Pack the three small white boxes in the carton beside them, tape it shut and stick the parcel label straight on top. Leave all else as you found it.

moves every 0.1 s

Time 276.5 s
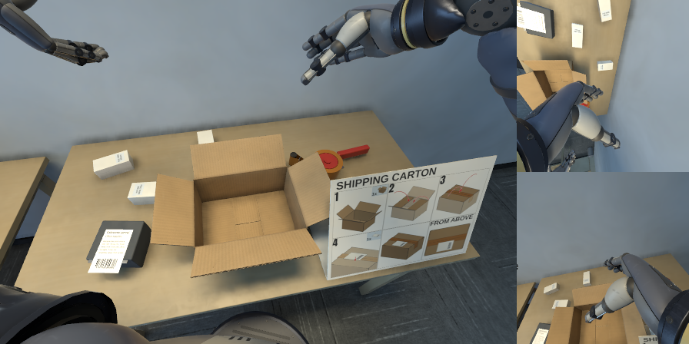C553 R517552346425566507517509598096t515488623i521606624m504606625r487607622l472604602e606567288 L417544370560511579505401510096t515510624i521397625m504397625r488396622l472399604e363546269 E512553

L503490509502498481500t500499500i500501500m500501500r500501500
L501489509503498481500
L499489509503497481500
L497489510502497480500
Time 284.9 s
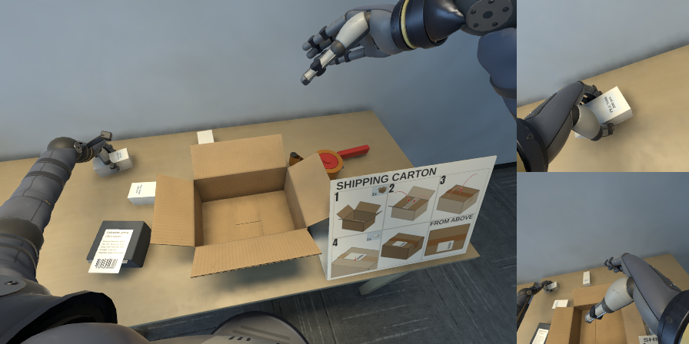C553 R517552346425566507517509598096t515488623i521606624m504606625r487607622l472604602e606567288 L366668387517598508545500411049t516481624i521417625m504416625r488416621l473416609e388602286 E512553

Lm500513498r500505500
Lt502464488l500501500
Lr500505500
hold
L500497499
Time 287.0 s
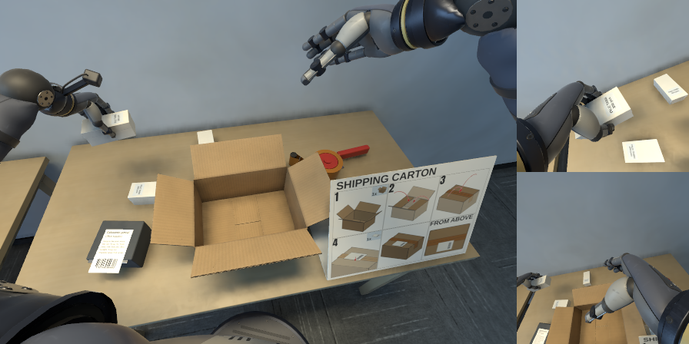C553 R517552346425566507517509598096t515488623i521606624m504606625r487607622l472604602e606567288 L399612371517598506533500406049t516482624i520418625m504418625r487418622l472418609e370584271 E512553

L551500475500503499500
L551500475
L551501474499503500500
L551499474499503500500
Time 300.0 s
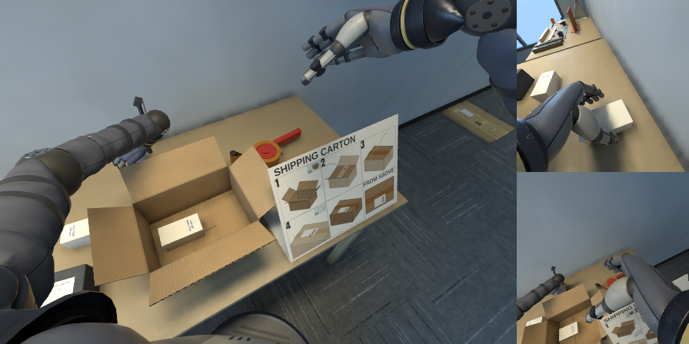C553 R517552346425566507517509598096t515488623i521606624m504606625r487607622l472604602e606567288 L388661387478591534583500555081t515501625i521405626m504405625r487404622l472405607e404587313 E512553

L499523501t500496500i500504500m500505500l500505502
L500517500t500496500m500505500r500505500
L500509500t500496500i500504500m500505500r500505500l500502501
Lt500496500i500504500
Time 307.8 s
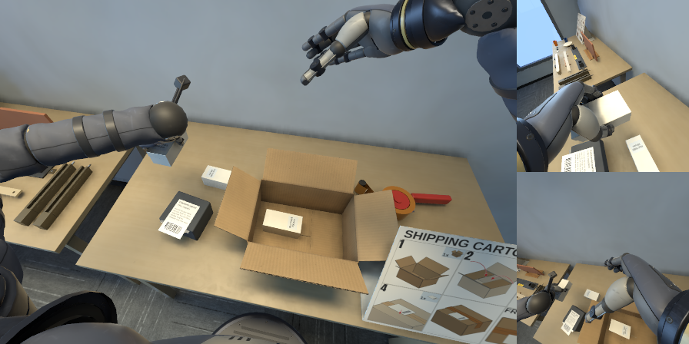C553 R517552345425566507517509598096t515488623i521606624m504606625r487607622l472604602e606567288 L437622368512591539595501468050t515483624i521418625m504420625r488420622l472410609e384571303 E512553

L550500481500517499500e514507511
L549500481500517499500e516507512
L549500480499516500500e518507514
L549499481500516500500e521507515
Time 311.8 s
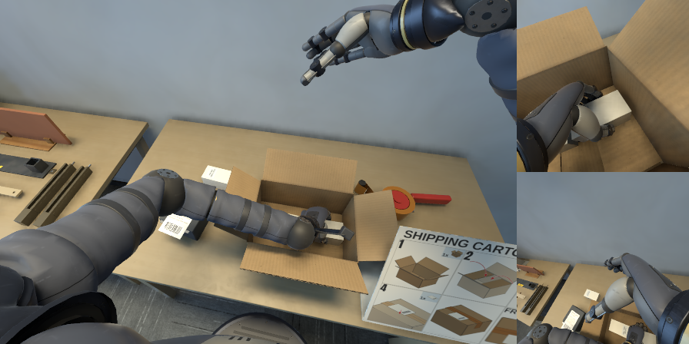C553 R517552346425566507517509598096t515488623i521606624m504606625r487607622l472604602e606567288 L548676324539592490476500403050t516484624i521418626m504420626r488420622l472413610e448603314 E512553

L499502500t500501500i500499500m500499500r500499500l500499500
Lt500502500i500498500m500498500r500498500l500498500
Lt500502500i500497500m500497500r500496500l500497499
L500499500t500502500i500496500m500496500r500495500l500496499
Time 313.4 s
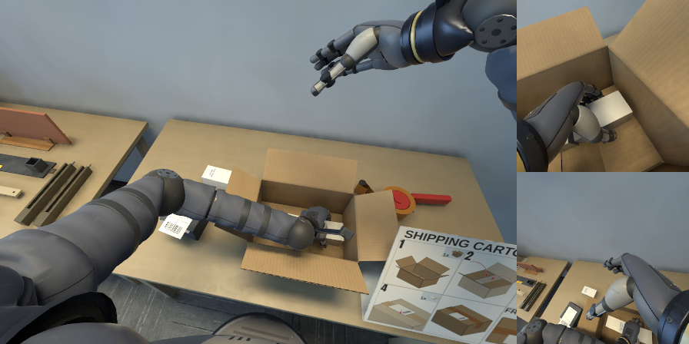C553 R523558344425566504516512598093t515495625i521602625m504604625r488602622l472601604e610570284 L548674325539592490476500403068t515495625i521412626m504411626r488411622l472410608e448603314 E512553

R528526493496498499500t500505500i500495500m500495500r500495500 L501461500e494481513
R526526493496498499500i500499499m500495500r500496500 L500452500e494476516
R525526494495499499500t500503500i500498499m500495500r500495500l500497501 L499451500e495476515
R525526494495499499500t500504500i500498498m500495500r500495500l500497502 L499451500499501500500e496475514
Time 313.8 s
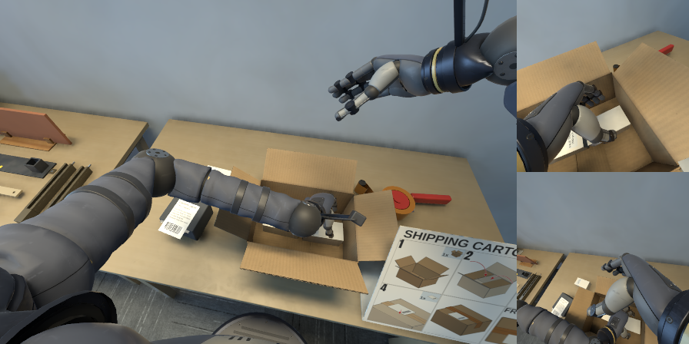C553 R535569341426567498514518597083t515498625i521594628m504598625r488596622l472599605e617576273 L548654325539591490476500403068t515495625i521412626m504411626r488411622l472410608e446595320 E512553

R526525494496498499500t500505500i500498498m500495500r500495500l500495503 L499451501498501501500t500501500i500499500l500499500e496473514
R527526494496498500500i500497498m500495500r500495500l500494503 L497451503496502502500e496469514
R527526494496499500500t500504500i500494499m500495500r500495500l501491503 L495451506495503504500m500499500r500499500l500499500e494466514
R527525494496499499500t500504500i500497500m500495500r500495500l501495502 L490453510493503504500t500501500i500499500e490464513
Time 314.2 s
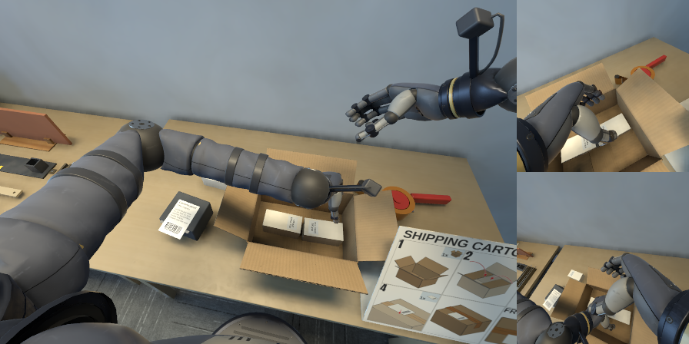C553 R546580338427567492512524596071t515503625i521588626m504591625r488590622l473590609e623579263 L546633326535592484473493404070t515496625i521411626m504411626r488411622l472408608e443582326 E512553

R526525494496498499500t500504500i500496500m500495500r500495500l500495501 L483458514491504505500t500502500i500498500r500498500
R526526494495498499500t500504500i500496500m500495500r500495500l500496500 L475470520490505504500m500499500l500499500
R525526494495499499500t500504500m500495500r500495500l500496500 L467482525491505502500m500498500r500498500
R525526494496499499500t500504500i500496500m500495500r500495500l500496500 L460492529492504500500t500501500l500499500
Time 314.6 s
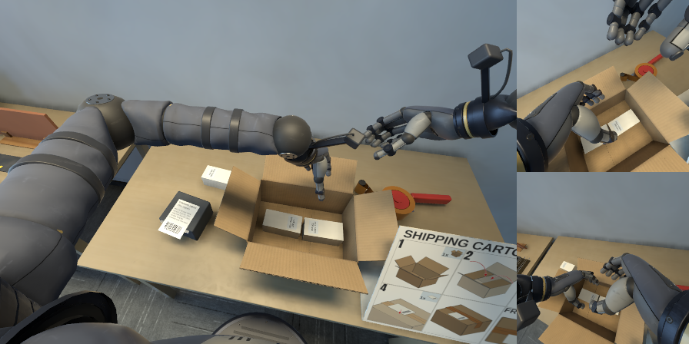C553 R557591336428568486510530595061t515508625i521584626m504585625r488583622l473585609e626580253 L534622335530590470468480408073t515497625i521409626m504409626r488409622l472407608e432570328 E512553

R525526494496498499500t500508500i500496500m500495500r500495500l500495500 L456498530493503499500t500501500i500499500l500499500
R526526494496498499500t500504500i500495500m500495500r500495500 L454501531494503498500r500499500e456494490
R527525494496499499500t500507500i500495500m500495500r500495500l500496500 L454501531496502497500t500501500i500498500m500499500r500499500l500499499e458493488
R527525494496499500500t500504500i500495500m500495500r500495500l500496500 L454500530497502496500t500501500
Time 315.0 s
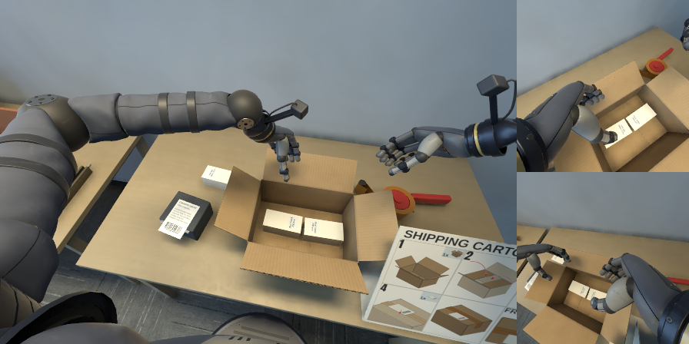C553 R569602333429567481508535593048t515515625i521578626m504579625r488577622l473579609e629581246 L515622347532587461463474411075t515498625i521408626m504408626r488408622l472407607e414568324 E512553

R527526494496498500500t500507500i500495500m500495500r500495500l500495500 L454500529497501496500t500501500r500499500l500499500
R526526494496498499500t500504500i500495500m500495500r500495500l500496500 L454500529498501496500t500501500l501501501
R526526494495499499500t500504500i500494500m500495500r500495500l500496500 L453501528500501497500t500501500i500499500m500499500r500499500l501500500
R526526494495499499500t500504500i500494500m500495500r500495500l500495500 L452500528501500497500t500501500r500499500l500499500
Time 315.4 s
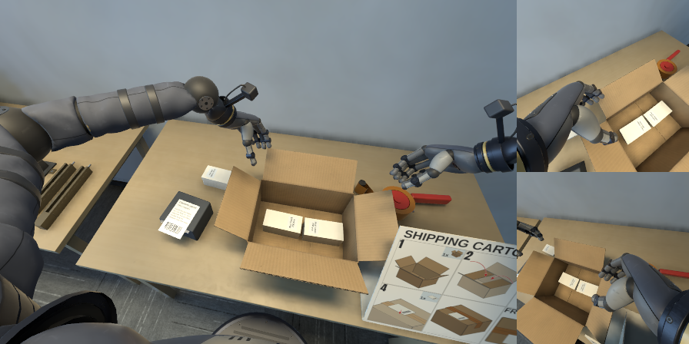C553 R580614330429566474506542591036t515521625i521571626m504572625r488571622l473573609e629581242 L495622360536584459461474412077t515499625i521407626m504407626r487407622l473407608e400568317 E512553

R526526494496498499500t500505500i500495500m500495500 L453501526501499497500t500501500m500498500r500499500
R526526494496498499500t500505500m500496500 L455504525501499496500l499497499e480501485
R526526494496499499500t500507498i500495499 L457508523502499496500t500501500i500499500r500499500e483502486
R526526494496499499500t500502500i501500500 L461515520504498497500e486506487
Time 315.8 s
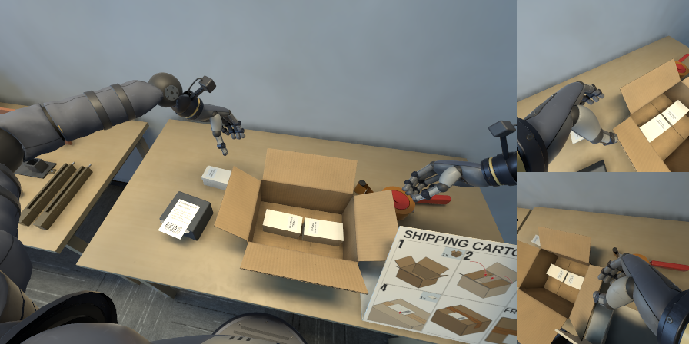C553 R592625328431565469505547588024t515528624i521565625m504568625r488568622l473570609e629583241 L476624370542583462461479411080t515501624i521406626m504406626r487406622l472404607e391569310 E512553

R524525494496499499500 L467523516505498498500e489509488
R515515496i500502500 L473532513505497498500e493513490
R506505499 L477540510506496497500t500501500r500499500e495517490
L481546507507496497500e497520490
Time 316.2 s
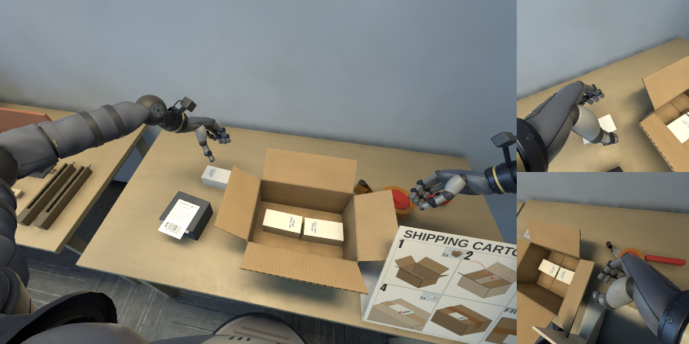C553 R597630326431565467504549587026t515526625i521567625m504567625r488568622l473570609e628584241 L465639376546584471464488407081t515501624i521406626m504406626r487405622l472404607e387575306 E512553

L483550506508496498500e501524491
R499499500500499500500 L485551505508496498500e504526491
L487548504508496498500
L491530503505497499500
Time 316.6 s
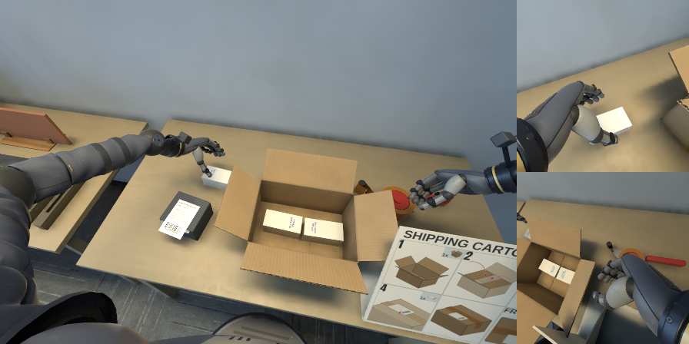C553 R597630326432565466503549587026t515526625i521567625m504567625r488568622l473570609e628584241 L459660378550585483469499405081t515502624i521406626m504406626r487405622l472404607e389586302 E512553

L497511501
L500500500501499500500
L500500499
hold
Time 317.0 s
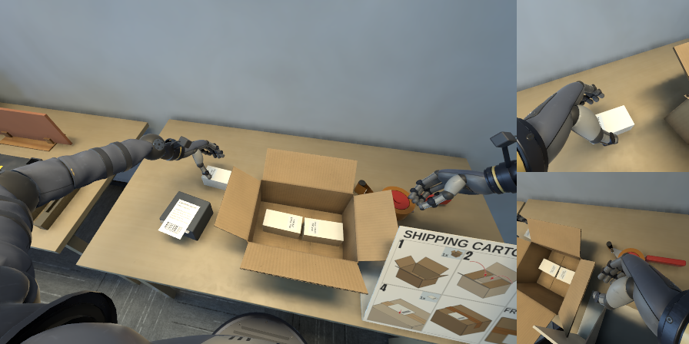C553 R597630326432565466503549587026t515526625i521567625m504567625r488568622l473570609e628584241 L458660378550585484470500405081t515502624i521406626m504406626r487405622l472404607e389588301 E512553

L501502500
L505514499500499500500
L509526497500498500500
L508531497500498500500
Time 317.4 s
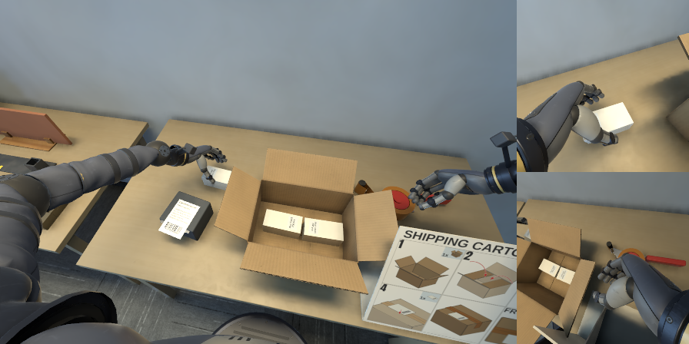C553 R597630326432565466504549587026t515526625i521567625m504567625r488568622l473570609e628584241 L461668378551585485472500404081t515502624i521406626m504406626r487405622l472404607e391591301 E512553

L504529499t500496500i500503500m500504500r500503500l500503501
L501524500r500504500l500504502
L500518500t500496500i500503500m500505500r500504500
L500510500t500496500i500503500m500504500r500504500l500503501
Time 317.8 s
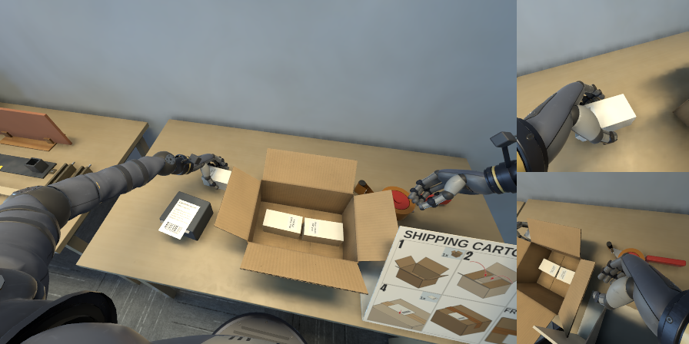C553 R597630326432565466504549587026t515526625i521567625m504567625r488568622l473570609e628584241 L462677378551585485472500404073t515497625i521409626m504410626r487409622l472408608e397598300 E512553

Lt500496500i500503500r500504500
Li500503500
Lt500493500m500502499r500505500l500502501
Lt501481499i500509500m500506499r500505500l500503501
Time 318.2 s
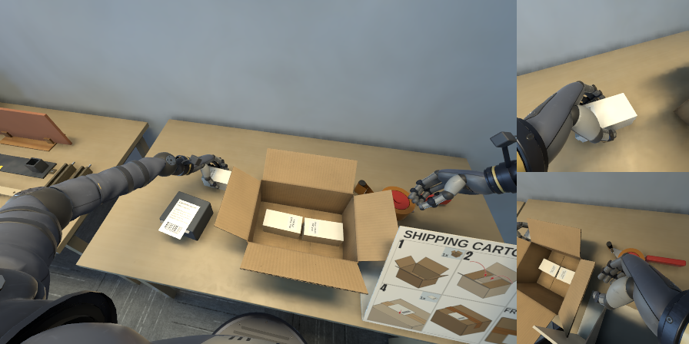C553 R597630326432565466503549587026t515526625i521567625m504567625r488568622l473570609e628584241 L462678378551585485472500404063t515491625i521412626m504414625r487414622l472410609e397599300 E512553

Lt502467495i499517499m500511499r500505500
Lt503463491i499519498m500511498
Li499519498l500502500
Lt502464489i500525496m501515498r500507500
hold
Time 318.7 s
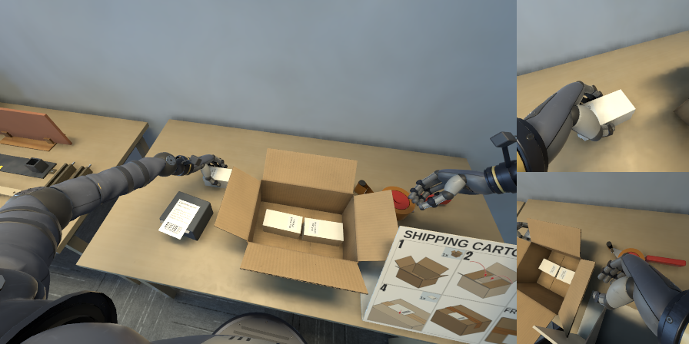C553 R597630326432565466503549587026t515526625i521567625m504567625r488568622l473570609e628584241 L462678378551585485472500404051t517482624i520416626m504418625r487418622l472414610e397599300 E512553

Li500526495r500505499l500502500
Lt501463488r500505499
L500497500
L500482500e490485504
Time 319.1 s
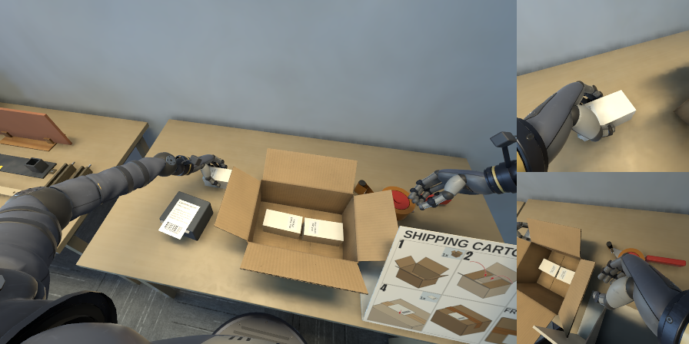C553 R597630326432565466503549587026t515526625i521567625m504567625r488568622l473570609e628584241 L462677377551585485472500404050t516484625i521418625m504419625r487420622l472416610e397599300 E512553

L501466501i500523496m500513497l500501500e483472506
L503455501500499500500e481466507
L506451500e483466506
L508447502e485466505
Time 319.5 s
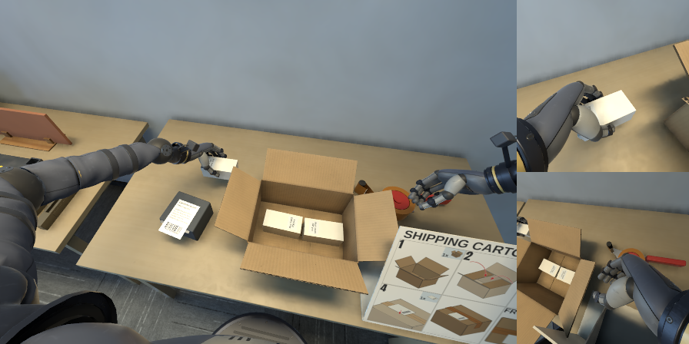C553 R597630326432565466503549587026t515526625i521567625m504567625r488568622l473570609e629584241 L463660378551585486473500404050t516484625i521418625m504419625r487420622l472417610e390586303 E512553

L510445502499499499500e488468505
L511444502
L512446502500499500500
L516451502500499500500
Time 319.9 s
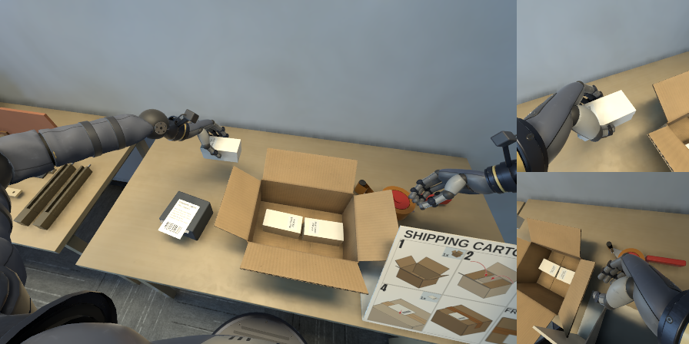C553 R597630326432565466503549587026t515526625i521567625m504567625r488568622l473570609e628584241 L467637379551585487475500403050t516484625i521418625m504419625r487420622l472417610e385573304 E512553

L522457500500499500500
L531468499500499500500
L540478497
L547489493e522499519
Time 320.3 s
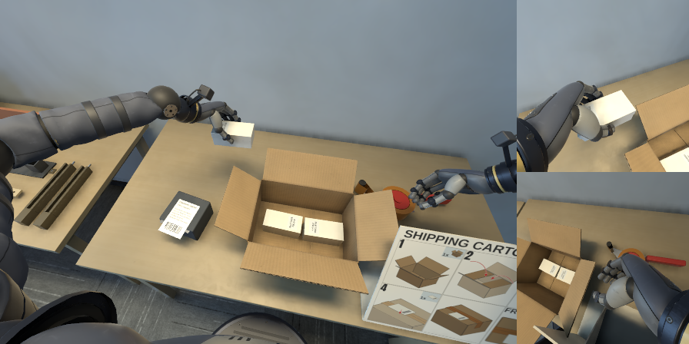C553 R597630326432565466503549587026t515526625i521567625m504567625r488568622l473570609e629584241 L480622379551585488476500403050t516484625i521418625m504419625r487420622l472417610e389570309 E512553

L552496489500499500500
L552499483
L550500477500499499500
L546500471500499499500
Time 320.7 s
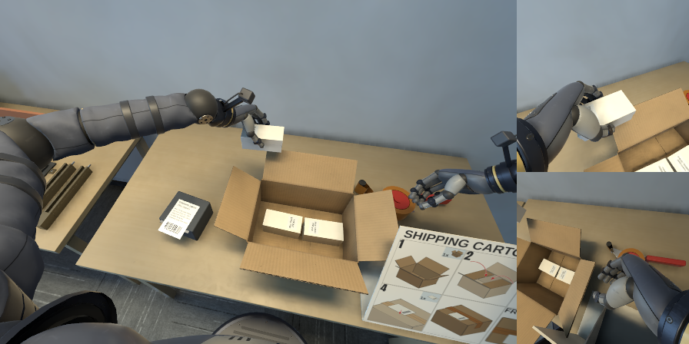C553 R597630326432565466503549587026t515526625i521567625m504567625r488568622l473570609e628584241 L502621372551585488477500403050t516484625i521418625m504419625r487420622l472417610e400573316 E512553

L543500465500499500500e525512510
L539499461500499500500e523511508
L536499458500499500500e522513506
L531501454e521516504
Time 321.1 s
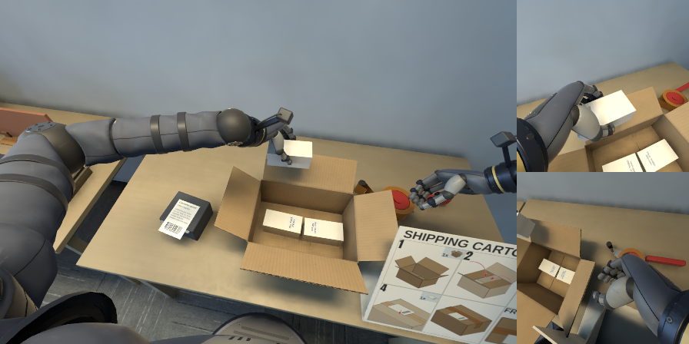C553 R597630326432565466503549587026t515526625i521567625m504567625r488568622l473570609e628584241 L519622356552585489479500402050t516484625i521418625m504419625r487420622l472417610e410579319 E512553

L527504453500499500500e521518502
L522512455e520519500
L518520459500499500500
L513533464499499500500
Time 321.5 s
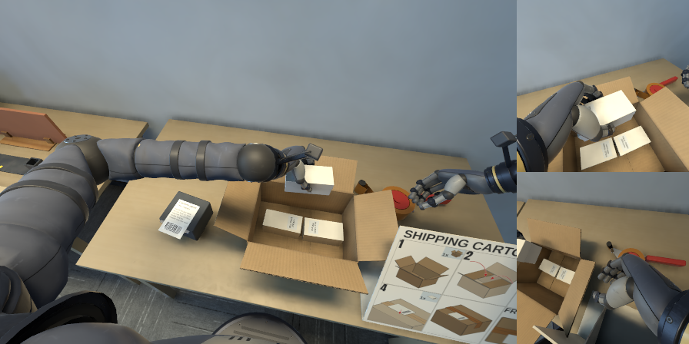C553 R597630326432565466503549587026t515526625i521567625m504567625r488568622l473570609e628584241 L529626337552585490481501402050t516484625i521418625m504419625r487420622l472417610e418587320 E512553

L509539470499499500500
L504527482
hold
L499500500
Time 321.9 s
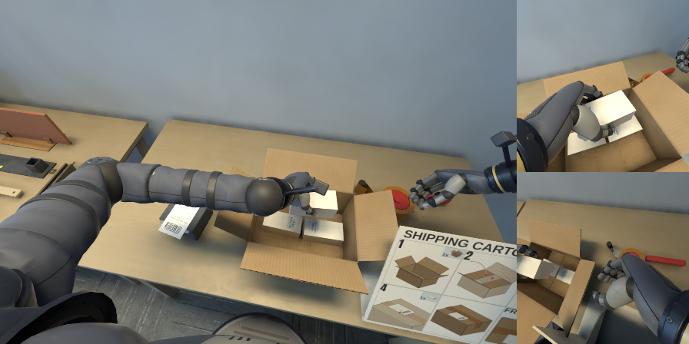C553 R597630326432565466503549587026t515526625i521567625m504567625r488568622l473570609e628584241 L532637329552585490482500402050t516484625i521418625m504419625r487420622l472417610e421596316 E512553

hold
hold
hold
L497510498500504500500e495499499
L496523497500507500500e492501497
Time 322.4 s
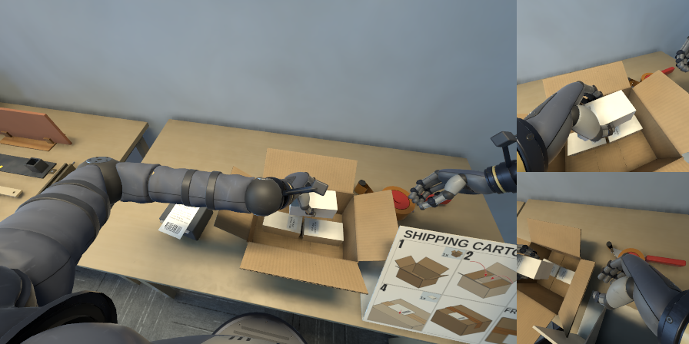C553 R597630326432565466503549587026t515526625i521567625m504567625r488568622l473570609e628584241 L532639329552585489479500402050t516484625i521418625m504419625r487420622l472417610e420596316 E512553

L496533498500506500500e494508493
L498537499e499514490
L499539499e502517488
L500535499e504516489
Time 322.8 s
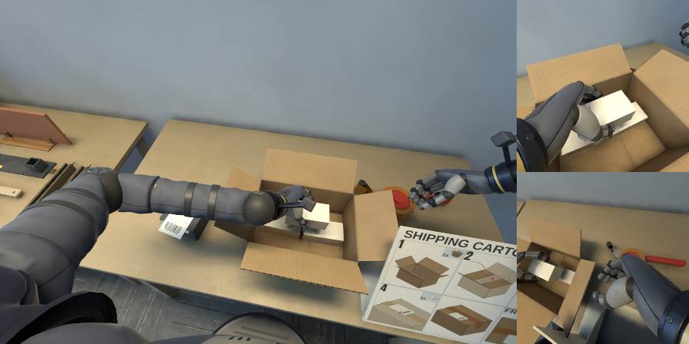C553 R597630326432565466504549587026t515526625i521567625m504567625r488568622l473570609e629584241 L531655328551585486474500403050t516484625i521418625m504419625r487420622l472417610e420601312 E512553

L500526499e503512492
L500517500t501471493i499517498m500510498r501503500l500501500e502508495
L500508500t500490499i500506500m500504500r500501500l500501500e501504497
Lt500501500i500499500m500499500r500499500l500499500e500501499
